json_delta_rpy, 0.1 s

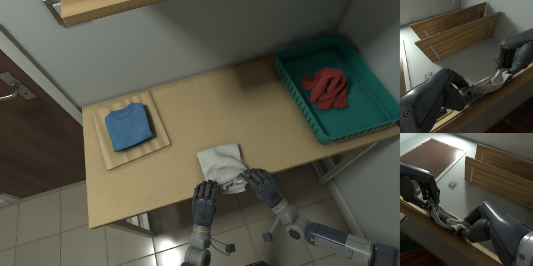R 545 -55 827, 84 39 -37, 34 16 93, 4, tips 15 35 126, 21 53 126, 3 54 127, -13 47 121, -28 49 109. L 544 66 827, 84 -39 -37, -34 16 -93, 2, tips 16 -41 122, 22 -58 125, 5 -59 124, -12 -54 122, -27 -56 109. Base. Camera 313 96 1687, 46 -4 -88, -25 -96 -9

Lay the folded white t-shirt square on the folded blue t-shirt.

{"right": {"position": {"x": -0.1, "y": 0.0, "z": 1.7}, "rotation": {"roll": -0.4, "pitch": 1.0, "yaw": 0.0}, "grip": 0.00}, "left": {"position": {"x": 1.1, "y": 0.2, "z": 2.0}, "rotation": {"roll": 0.7, "pitch": 0.7, "yaw": 0.5}, "grip": 0.00}}
